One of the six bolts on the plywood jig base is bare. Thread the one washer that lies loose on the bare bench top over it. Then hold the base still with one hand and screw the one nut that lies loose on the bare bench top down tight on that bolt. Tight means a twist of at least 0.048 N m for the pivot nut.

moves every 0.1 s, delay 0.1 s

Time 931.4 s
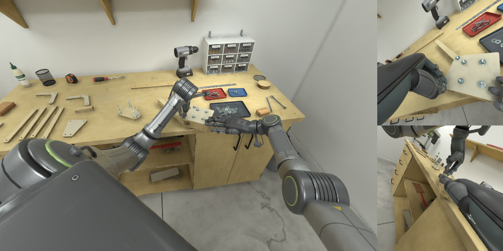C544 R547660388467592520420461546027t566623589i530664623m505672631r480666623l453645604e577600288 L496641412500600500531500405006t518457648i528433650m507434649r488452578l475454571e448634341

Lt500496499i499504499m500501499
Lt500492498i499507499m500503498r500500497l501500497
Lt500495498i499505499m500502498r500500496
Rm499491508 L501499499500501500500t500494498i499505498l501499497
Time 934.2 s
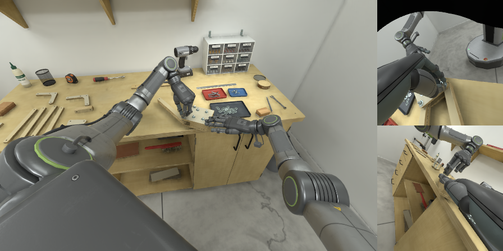C544 R547660388467592520420461546027t566623589i530664623m505673631r480666623l453645604e577600288 L496642413501600500428500570000t519454647i528435649m507437648r488449567l474451561e442606363

Lt498492497m500502500
Rm499490507 Lt499492497m500502499
L500499499t500496499i499502499m500501499
Rm500490507 L500498499500498500500t501500500i499499500m500500499
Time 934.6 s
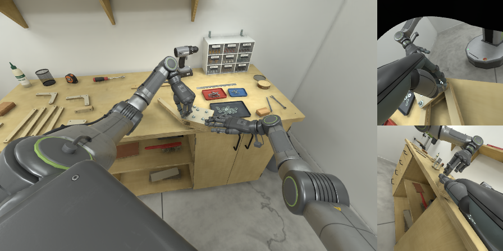C544 R547660388467592520420461546027t566623589i530664623m505672631r480666623l453645604e577600288 L496641413500600500428500570000t518454647i528436649m507437649r488449567l474450561e442606363

Rm500489508 L500498499500496500500i500498500m500499500
Rm500490508 L500498498500493500500t500501500i500499500m500499500
Rm500491508 L500497498500485500500i500499500m500499500
Rm500491507 L500497498500476500500t500502500i499498500m500497500
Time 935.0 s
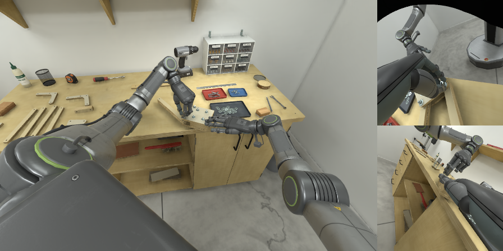C544 R547660388467592520420461546027t566623589i530664623m505672631r480666623l453645604e577600288 L496641413500600500425500567003t519456648i529434650m507435649r488449567l474450561e441606363

Rm500490508 L499497498500465500500t500506500i500492500m500492500r500501502l500501502
Rm500489508 L499498498501456500500t500506500i500491500m500491500l501504504
L500498498501452499500i500495499m500494500r500502507l500502503
Rm499489508 L500499497501451499500t500501500i500500499m500499500r500501505l501501506
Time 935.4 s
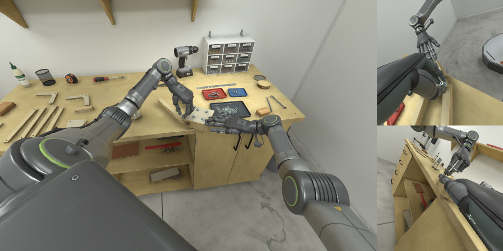C544 R547660388467592520420461546027t566623589i530664623m505672631r480666623l453645604e577600288 L495641413499600500406499535016t518461648i528427650m507428649r488450569l474452562e430609359

L501499497500452499500i500502500l501500505
Rm499490508 L501499498500453499500r500500502l501500503
Rm500491508 L502498498501455499500r500500502l500500502
Rm500491507 L501498498501455499500r500500502l500500502
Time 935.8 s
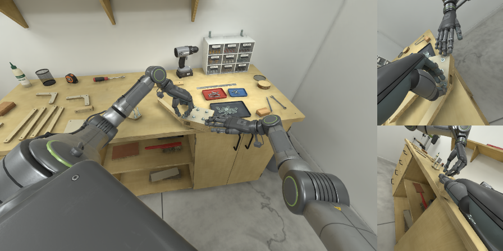C544 R547660388467592520420461546027t566623589i530664623m505672631r480666623l453645604e578600288 L496641412499600499402499478018t518462648i528427649m507427649r488451574l474453568e418614351

Rm500490508 L501498498501455499500r500500502
Rm501489508 L501499498501454499500r500500502
L501499498501451500500r500500502l501501501
L502499498501446500500r500501502
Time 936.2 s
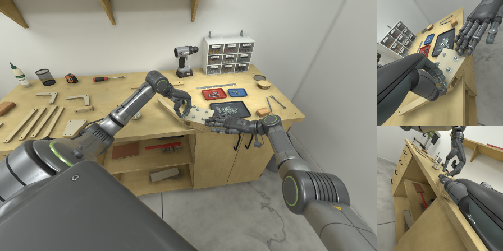C544 R547660388467592520420461546027t566623589i530664623m505672631r480666623l453645604e578600288 L496641412500600499428500431017t518462648i528427649m507427649r488451577l474453570e416619346

Rm501489508 L502499499501442500500
L502500499500440500500
Rm500489508 L502500498500445501500
Rm500490508 L502500497500454501500
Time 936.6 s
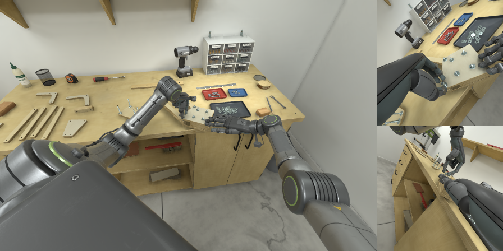C544 R547660388467592520420461546027t566623589i530664623m505672631r480666623l453645604e578600289 L496641412501600500486500401017t518462648i528427649m507427649r488452579l475454571e431630342

L502500497500468502500
Rm499491508
Rm499490508
Rm499489508
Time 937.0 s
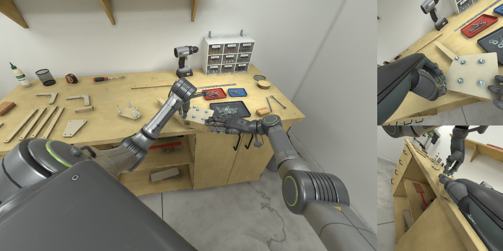C544 R547660388467592520420462546027t566623589i530664623m505673631r480666623l453645604e577600288 L496641412501600501530500405017t518462648i528427649m507427649r488452579l475454571e447634341

Rm499490508
Rm499489508
hold
Rm500489508 Li500501500
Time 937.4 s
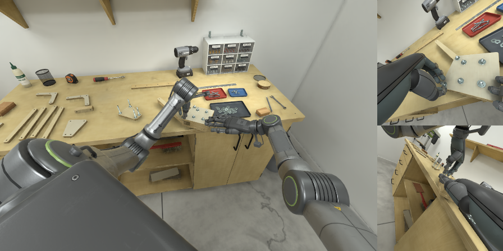C544 R547660388467592520420461546027t566623589i530664623m505672631r480666623l453645604e577600288 L496641412500600500531500405017t518462648i528427649m507427649r488452579l475454571e448634341

Lt499497500i500505500m500503500
Rm501489508 L500499499t499496500i500506500m500505500
Lt500496500i500506500
Rm501490508 Lt500496500i500506500m500505500
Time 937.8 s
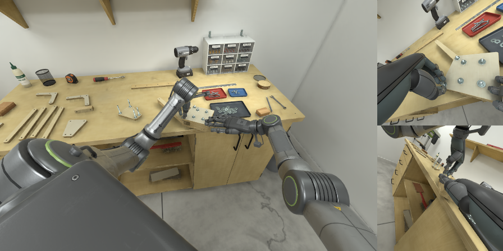C544 R547660388467592520420461546027t566623589i530664623m505672631r480666623l453645604e577600288 L496642412500600500531500405010t518459648i528432650m507431649r488452579l475454571e448634341

Lt500496500m500505500
Rm500491507 Lt500496500i500501499m500505500
Lt500498499i499504498m500501499
Rm500490508 Lt501493498i499506498m500502498r500500498l500499498
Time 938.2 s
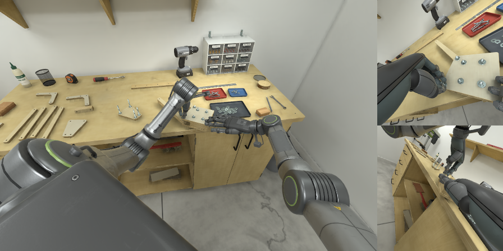C544 R547660388467592520420461546027t566623589i530664623m505672631r480666623l453645604e577600288 L496641412500600500531500405005t518457648i529434650m507434650r488452579l475454571e448634341

Rm499490508 Lt501491497i498507498m500503497r500500496l501500497
Lm500504498l501500497
Li498507498r500500496l501499497
Rm499489508 L500499499500501500500r500500497l501499497
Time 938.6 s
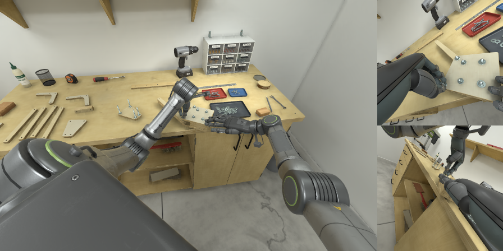C544 R547660388467592520420462546027t566623589i530664623m505673631r480666623l453645604e577600288 L496642412500600500531500405003t518455648i528435650m508434649r489452574l475453567e448634341

L500499499500508500500t501491497m500505498r500500497l500500497
L500499498500517500500r500499497l500500497
Rm499490508 L499499498500530500500r500499497l500500497
L499499499500541500500t501489496i498507497m499505498r500499497l500499497
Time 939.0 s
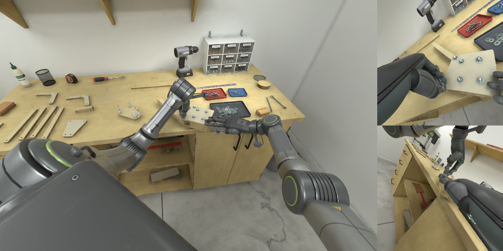C544 R547660388467592520420461546027t566623589i530664623m505672631r480666623l453645604e577600288 L496642412500600500518500402003t518455648i529436650m508434649r489452571l475453564e445634341

Rm500491507 L499499499500549500500t501488496i498508497m499506498r499499497
L499499499500553499500l500499499
Rm501491508 L499498499500553499500m500503498r499499498l500499499
L499498499499552498500t499488496r500498499l500499499
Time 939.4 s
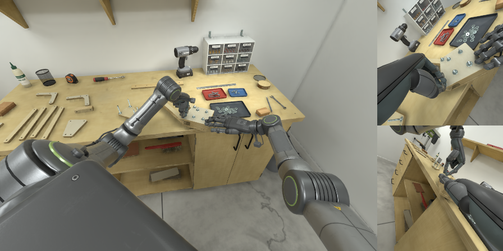C544 R547660388467592520420462546027t566623589i530664623m504672631r480666623l453645604e578600289 L496642412498600500462499408000t519454647i528437649m507437648r488451568l474452561e428628343

Rm502490508 L499498500499549498500
L499498500500547498500
Rm501491507 L500498500500546498500
Rm500491507 L500498500500545499500
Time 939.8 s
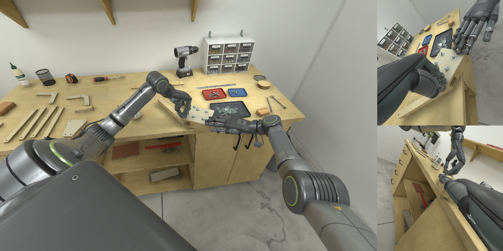C544 R547660388467592520420461546027t566623589i530664623m506672631r480666623l453645604e578600288 L496642412499600500417499445000t519454647i528437649m507436648r488449567l474451561e416619346

L500498500500545499500
Rm499490507 L500498500500546499500
L500498500500548499500
Rm498489508 L501498500500549500500
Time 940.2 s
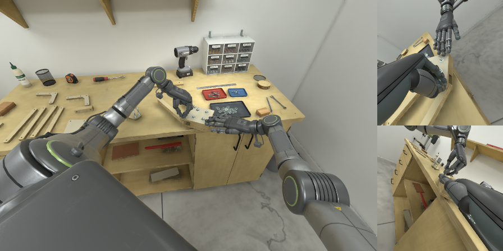C544 R547660388467592520420461546027t566623589i530664623m505672631r480666623l453645604e578600288 L496642413500600500400500503000t518453647i529437649m507436648r488449567l474451561e422613354

L501498500500551500500
Rm499490508 L501498500499549500500
Rm499491508 L502498499499543500500t499490497m500504499l500499500
Rm500491507 L502498499499532501500
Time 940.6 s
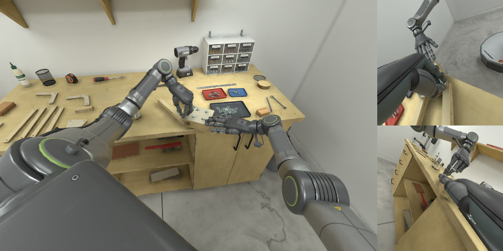C544 R547660388467592520420462546027t566623589i530664623m505672631r480666623l453645604e578600288 L496642413501600500415500552000t518453647i529437650m507436648r488449567l474451561e433609360

Rm500490508 L501498499500518501500
Rm500489508
hold
Rm500489509 Lt499494498i499506498m500502499r500499499
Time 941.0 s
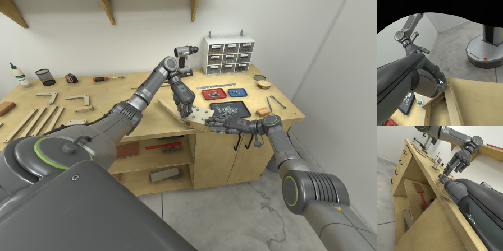C544 R547660388467592520420461546027t566623589i530664623m505672631r480666623l453645604e577600288 L496642413501600500428500569000t518454647i529437650m507436648r488449567l474450561e442606363

Rm500489508
hold
Rm499489508 Li498505498
Lt499496499i499503499m500501500
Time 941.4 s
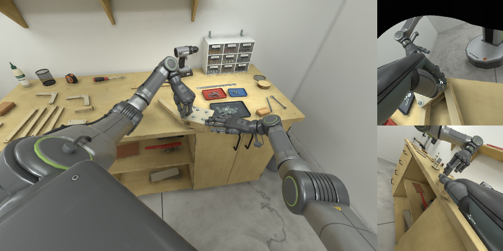C544 R547660388467592520420461546027t566623589i530664623m505672631r480666623l453645604e578600288 L496642413500600500428500569000t518454647i529437649m507436649r488448566l474450560e443606363

Rm499490508 L501498498500499500500t500499500i500501500m500501500
L501498498500497500500t500501500i500499500m500499500
Rm499491508 L500498498500495500500
Rm499490508 L500498498500489500500t500500499i500499500m500498500
Rm499489508 L500497499500480500500t500501500i500499500m500498500
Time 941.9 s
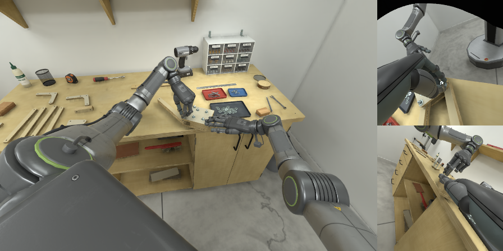C544 R547660388467592520420461546027t566623589i530664623m505673631r480666623l453645604e577600288 L496641413500600500425500566003t518456648i529436650m507434649r488448566l474450560e442606363

Rm499490508 L500497498500469500500t500504500i500495500m500495500
Rm500489508 L499498498500459500500t500507500i500492499m500494500r500502505l501502503
L499498498501453499500t500506500i500489499m500495500r500502504l500501503
L500499497501452499500t500502500i499494499r500503508l501502506
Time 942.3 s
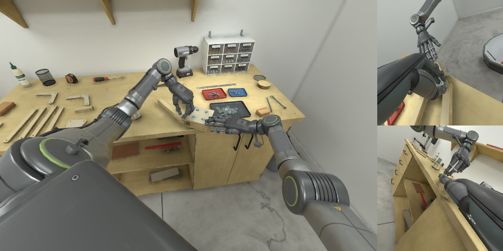C544 R547660388467592520420461546027t566623589i530664623m505672631r480666623l453645604e577600288 L496641413499600500406499533014t518461648i529430649m507429649r488450569l474451562e432609359

L500499497501452499500i499499500r500501505l500501503
L501499497500453499500r500500504l500501502
L501498498500454499500r500500502l500500502
L501498498501455499500r500500502l500500503
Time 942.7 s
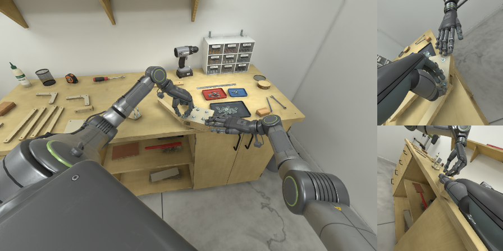C544 R547660388467592520420461546027t566623589i530664623m505672631r480666623l453645604e578600288 L496641412499600499403499477017t518462648i528426649m507427649r488451575l474453566e419614352

L501499498501455499500r500500502l501500502
Rm501490508 L501499498501455499500r500500502l501500502
L501499498501453500500r500501502
L501499498501448500500
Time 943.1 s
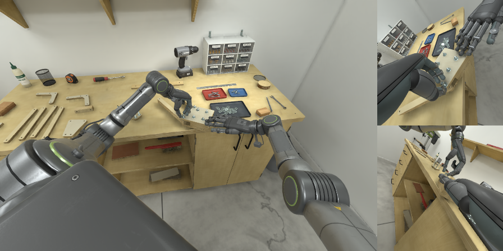C544 R547660388467592520420461546027t566623589i530664623m505672631r480666623l453645604e578600288 L496641412500600500429500430017t518462648i528427649m507427649r489451578l475453569e416619346

Rm501489508 L502499498500443500500l500501501
L502499499500440500500
L502500499500442501500
Rm500489508 L502501498500450501500
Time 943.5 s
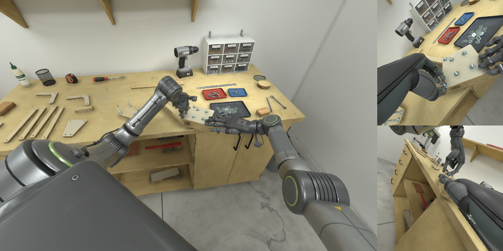C544 R547660388467592520420461546027t566623589i530664623m505672631r480666623l453645604e578600288 L496641412502600500488500401017t518462648i528427649m507427649r489452579l474454571e429629343

Rm500490508 L502501497500462502500
Rm499491508 L501501497500478502500
Rm499491507 L500500498500490502500
Rm499490508
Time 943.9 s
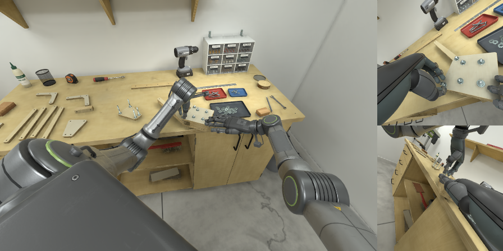C544 R547660388467592520420461546027t566623589i530664623m505673631r480666623l453645604e577600288 L496642412501600501530500404017t518462648i528427649m507427649r489452579l474454571e446634341

Rm499489508
L501499499
Rm499489508
hold
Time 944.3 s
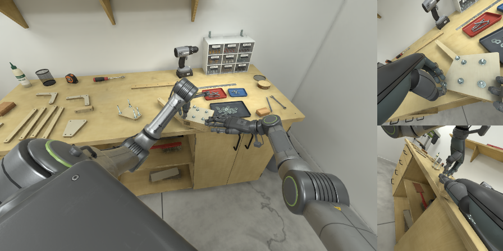C544 R547660388467592520420461546027t566623589i530664623m505672631r480666623l453645604e577600288 L496642412500600500531500405017t518462648i528427649m507427649r489452579l474454571e448634341

Rm500489508 Lt500499500i500501500m500502500
Lt500496500i500504500m500504500
Rm501490508 Lm500504500
Lt500496500i500504500m500504500
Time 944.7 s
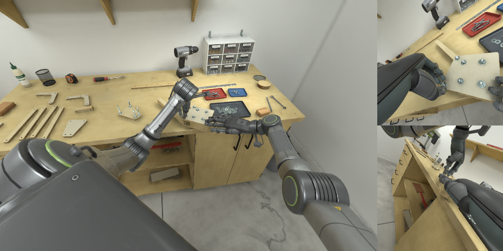C544 R547660388467592520420461546027t566623589i530664623m505672631r480666623l453645604e577600288 L496642412500600500531500405012t518460648i528429649m507430649r489452579l474454571e448634341

Rm501491507 Lt500496500i500504500m500504500
Li500504500m500504500
Lt500501500i500505500m501500500
Li500505500m500499500
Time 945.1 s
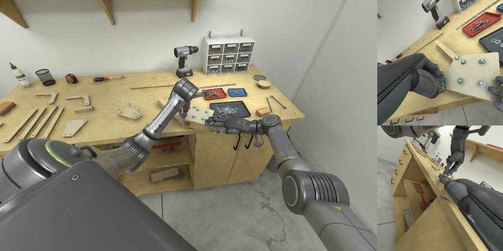C544 R547660388467592520420462546027t566623589i530664623m505672631r480666623l453645604e577600288 L496642412500600500531500405006t518457648i529434649m507433649r489452579l474454571e448634341

Rm500490508 Lt500498500i499500500m500501500
Rm499491508 Lt500493499i499501499m500504499r500500498l501500499
Lt501492498i499502498m500505498r500500496l501500497
Rm499489508
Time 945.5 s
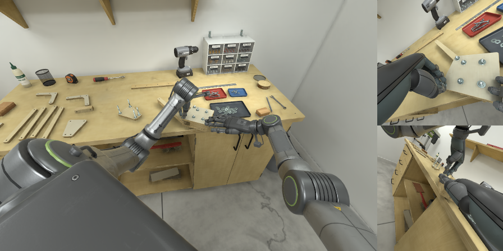C544 R547660388467592520420462546027t566623589i530664623m505673631r480666623l453645604e577600288 L496642412500600500531500405004t518456648i528434649m508433650r489452578l475454570e448634341

Rm499490508 Lt501492498i499504499m499505498r500500496l501500497
L500499499500501500500t500492498i499504499r500500497l501499497
Rm499489508 L500499499500505500500r500500497
Rm499490508 L500499499500513500500t500492497r500500497l500499497
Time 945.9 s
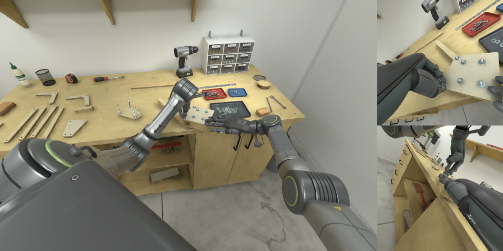C544 R547660388467592520420461546027t566623589i530664623m505673631r480666623l453645604e577600288 L496642412500600500530500405003t518455648i528435649m507434649r489453573l475453566e448634341

L500499499500524500500r499499497l500500497
Rm500489508 L499499499500537500500t500491497m500505498r499499497l500500497
Rm500490508 L499499499500547500500t500489496i499505498m500505497r500499497l500499498
Rm501490508 L498499499500552499500t500488496m500505497r500499498
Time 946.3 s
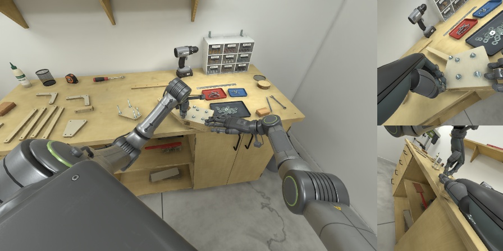C544 R547660388467592520420461546027t566623589i530664623m504672631r480666623l453645604e577600289 L496642412499600500499500400002t519456648i528436649m507435649r488452569l475452562e440633342

Rm501489508 L499498499500553499500m500504498r500499498l500499499
Rm502490508 L499498499500552499500r499498499l500499499
L499498500500550498500i498505498
Rm501489508 L499498500499548498500t499489496r500498499
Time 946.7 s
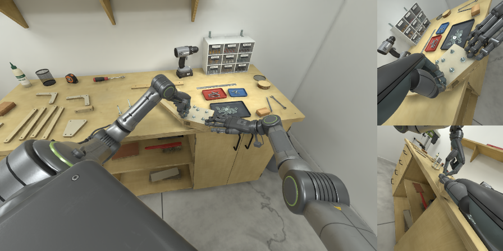C544 R547660388467592520420461546027t566623589i530664623m505672631r480666623l453645604e578600289 L496642412498600500440499420000t519454647i528436649m507437648r488450567l474451561e421624344

Rm501490508 L499498500499547498500
Rm500490508 L500498500500546499500
Rm500489508 L500498500500545499500
Rm499490508 L500498500500545499500
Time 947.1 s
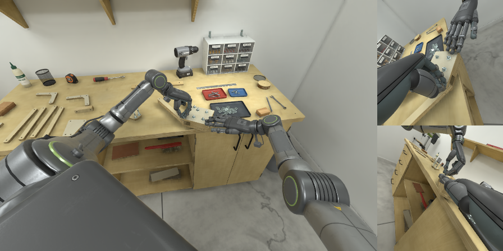C544 R547660388467592520420461546027t566623589i530664623m506672631r480666623l453645604e578600288 L496642412499600500407499464000t519454647i528435649m507437648r488449567l474451561e416616348

L501498500500547499500
Rm498489508 L501498500500549499500
Rm499490508 L501498500499551500500
L501498500499551500500t498490497i499507498
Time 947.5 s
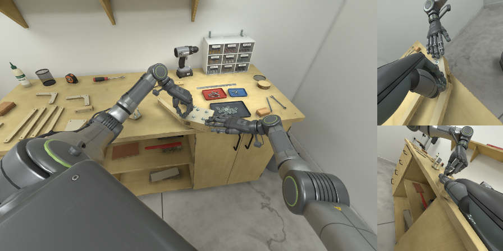C544 R547660388467592520420461546027t566623589i530664623m505672631r480666623l453645604e578600288 L496642413500600501402500520000t519453647i528435649m507436648r488449567l474451561e424612355

Rm499489508 L502498499499546500500
Rm500490508 L502498499500537500500
L501498498500523500500
Rm500489508 L501498498500511501500
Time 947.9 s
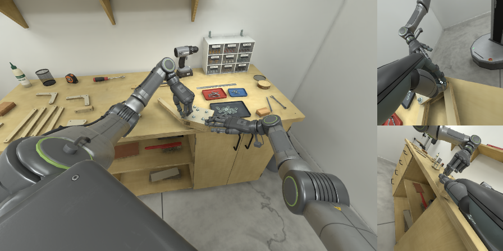C544 R547660388467592520420461546027t566623589i530664623m505672631r480666623l453645604e577600288 L496642413501600500424501565000t518454647i528436649m507436648r488449567l474451561e439607362

Rm500490508
Lt499491497i499504498m500503499
Rm499489508 Lt499493498m500502500
Rm499490508 Li499503499
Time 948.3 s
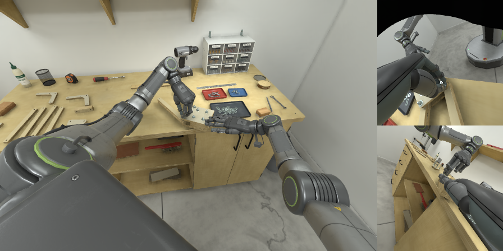C544 R547660388467592520420461546027t566623589i530664623m505672631r480666623l453645604e578600288 L496642413500600500428500569000t517454647i528436649m507436649r488449567l474451561e443606363

Lt499496499i499502500m500501500
Rm499489508 L500498499500499500500t500499500i500501500m500500499
Rm499490508 L500498499500497500500t500500499i500500499
L500498499500494500500t500500499i500499499m500499499
Rm499489508 L500497498500488500500t500501500i500499500m500499500
Rm499490508 L500497498500479500500t500501500i500499500m500498500
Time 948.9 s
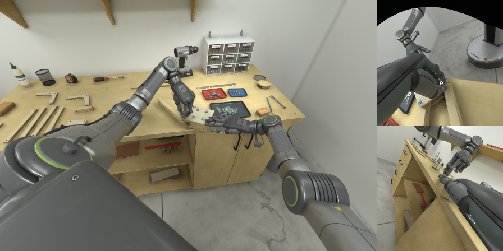C544 R547660388467592520420461546027t566623589i530664623m505672631r480666623l453645604e577600288 L496642413500600500426500567003t517456647i529434649m507435648r488449567l474451561e442606363

L500497498500469500500t500505500i500495500m500494500r500500501
Rm499489508 L499498498500459500500t501505500i500493500m500493500r500500504l501503503
Rm499490508 L499498498501452499500i499493500r500501505l501502506
L500499497501451499500i500497501m500497501r500504505l500501505
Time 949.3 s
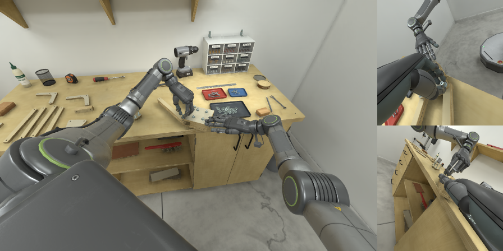C544 R547660388467592520420461546027t566623589i530664623m505672631r480666623l453645604e577600288 L496641413499600500408499539013t517460647i529429649m507430648r488449568l474451561e432609359

Rm500489508 L500499497501452499500r500502506l500501503
Rm500490508 L501499497500454499500i500501500r499499504l500500502
Rm501490508 L501499498501454499500r499499504l500500502
Rm501489508 L501499498501455499500l500500502
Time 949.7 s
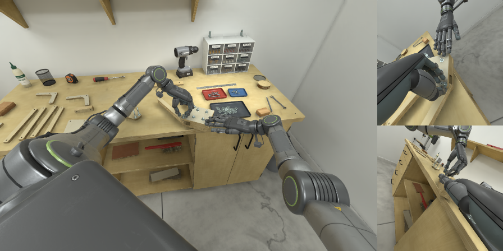C544 R547660388467592520420461546027t566623589i530664623m505672631r480666623l453645604e578600288 L496641412499600500402499482017t518461648i528426650m507427649r488451575l474453567e418614352

Rm501490508 L501499498501455499500l501501503
L501499498501454499500r500501501l501500502
Rm501489508 L501498498501452499500l501500502
Rm501490508 L501499498500448500500
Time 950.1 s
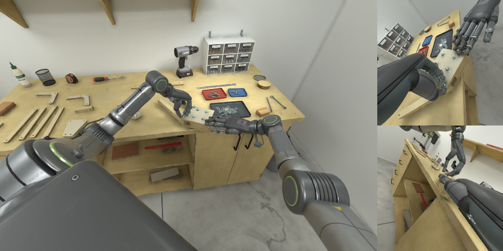C544 R547660388467592520420461546027t566623589i530664623m505672631r480666623l453645604e578600288 L496641412500600500425500434017t518462648i528427649m507427649r488451578l475454570e416619346

L502499499500443500500
Rm500489508 L502499499500440501500
Rm500490508 L502500498500443501500
L502500498500451501500
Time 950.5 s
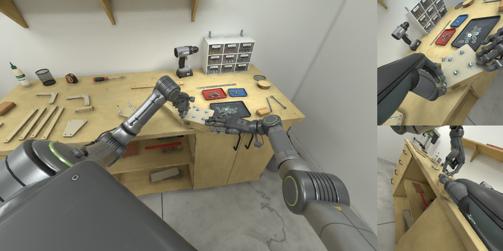C544 R547660388467592520420461546027t566623589i530664623m505672631r480666623l453645604e578600288 L496641412501600500481500402017t518462648i528427649m507427649r488452578l475454571e430629343

Rm499489508 L502501497500463501500
Rm499490508 L501501497500479502500
Rm499489508
Rm499489508
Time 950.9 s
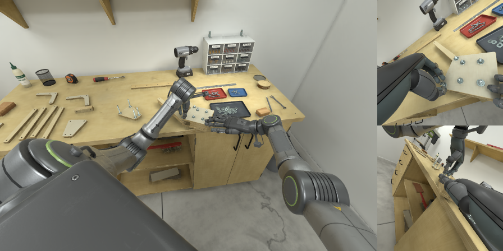C544 R547660388467592520420461546027t566623589i530664623m505672631r480666623l453645604e577600288 L496642412501600501529500404017t518462648i528427649m507427649r488452578l475454571e446634341

hold
hold
hold
Rm500489508
